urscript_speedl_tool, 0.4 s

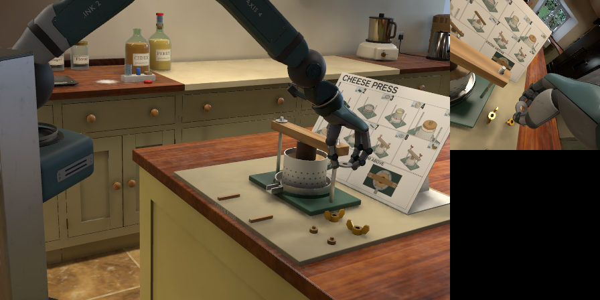R 276 370 1120, 1 100 0, 97 0 24, 24, tips 15 26 124, 21 65 125, 4 65 125. Base. Camera 530, 1 30 95, 100 -4 0

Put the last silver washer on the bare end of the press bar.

speedl(in_tool([0.157, 0.043, -0.114, 0.00, 0.00, -0.22]), a=5)
rq_move(230)
set_thumb([0.000, 0.000, 0.000])
set_index([0.000, 0.000, 0.000])
set_middle([0.000, 0.000, 0.000])
set_base([0.000, 0.000, 0.000])
